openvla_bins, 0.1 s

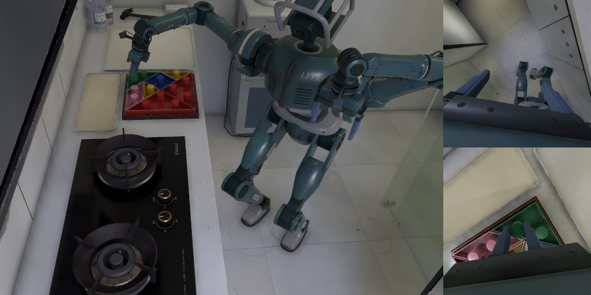R -369 -320 1714, -34 65 68, 23 -64 73, 29. L 319 -61 1177, -6 74 67, -78 -45 43, 110. Base. Camera 1021, 6 -74 -67

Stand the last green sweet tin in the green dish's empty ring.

128 128 128 128 127 128 60 128 128 128 128 128 128 255 128 128 128
